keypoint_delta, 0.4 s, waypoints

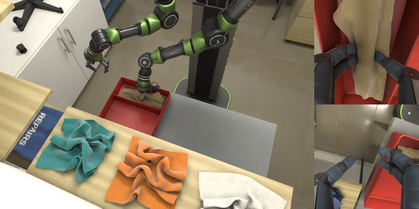R -390 1017 789, 0 100 0, 100 0 0, 40, tips 0 -29 145, 12 28 146, -12 28 146. L -147 1129 677, 0 100 0, -38 0 -92, 21, tips 0 19 144, 12 -21 146, -12 -19 146. Base. Camera 1183, -7 88 48, 100 8 0

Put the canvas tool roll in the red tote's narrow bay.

R500500500495500500504500500t500500500i500500500m500500500 L500500500505499513494499486t500485494i500514496m500513496
